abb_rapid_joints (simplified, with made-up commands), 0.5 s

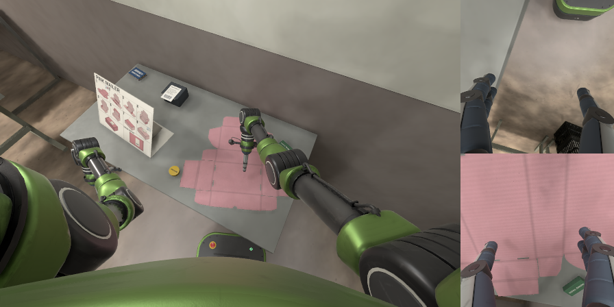R joints -20 38 32 13 -108 19, 553 -26 83, 1 0 -100, 100 1 1, 126, tips 0 -75 146, 12 73 147, -12 73 147. L joints 48 19 65 -30 -109 -53, 344 592 85, 1 0 -100, -100 2 -1, 126, tips 0 75 146, 12 -73 147, -12 -73 147. Torso joints 784. Base. Camera 98 9 970, 46 4 -89, 9 -100 0
T_ROB_R: MoveAbsJ [-19.8,38.4,32.4,12.7,-108.3,18.9], v10, fine, tool0;
T_ROB_R: g_MoveTo 126.1;
T_ROB_R: Set_thumb [0.0,-74.7,145.6];
T_ROB_R: Set_index [11.5,73.4,146.8];
T_ROB_R: Set_middle [-11.5,73.4,146.8];
T_ROB_L: MoveAbsJ [48.2,19.2,64.7,-30.4,-109.3,-52.9], v10, fine, tool0;
T_ROB_L: g_MoveTo 126.1;
T_ROB_L: Set_thumb [0.0,74.7,145.5];
T_ROB_L: Set_index [11.5,-73.5,146.6];
T_ROB_L: Set_middle [-11.5,-73.5,146.6];
Set_torso [784.3];
Set_base [0.0,0.0,0.0];

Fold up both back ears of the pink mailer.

T_ROB_R: MoveAbsJ [-18.1,26.0,56.1,0.4,-104.5,-6.7], v200, fine, tool0;
T_ROB_R: g_MoveTo 88.8;
T_ROB_R: Set_thumb [0.0,-52.2,145.8];
T_ROB_R: Set_index [11.5,50.6,146.9];
T_ROB_R: Set_middle [-11.5,50.6,146.9];
T_ROB_L: MoveAbsJ [37.7,12.6,85.4,-25.0,-107.9,-68.1], v300, fine, tool0;
T_ROB_L: g_MoveTo 88.4;
T_ROB_L: Set_thumb [0.0,52.3,145.8];
T_ROB_L: Set_index [11.5,-50.8,146.9];
T_ROB_L: Set_middle [-11.5,-50.8,146.9];
Set_base [0.0,-0.1,0.0];
